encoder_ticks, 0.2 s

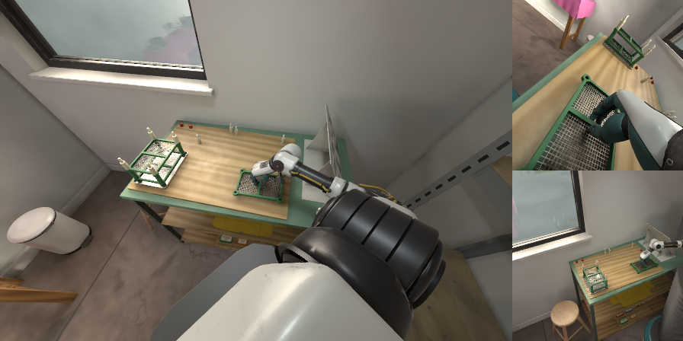R joints -13 48 111 63 -57 -28, 375 -351 48, 0 1 -100, 79 62 0, 6, tips 15 36 125, 24 57 126, 7 57 126, -10 40 61, -21 39 56. Torso joints 409. Base. Head -40 52. Camera 52 -54 705, 47 -40 -79, -64 -77 0
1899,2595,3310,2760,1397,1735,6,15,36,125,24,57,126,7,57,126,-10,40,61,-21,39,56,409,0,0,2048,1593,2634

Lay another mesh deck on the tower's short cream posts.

1919,2609,3355,2706,1377,1868,0,16,47,122,23,51,124,6,52,124,-10,41,58,-21,40,54,409,0,0,2048,1593,2634
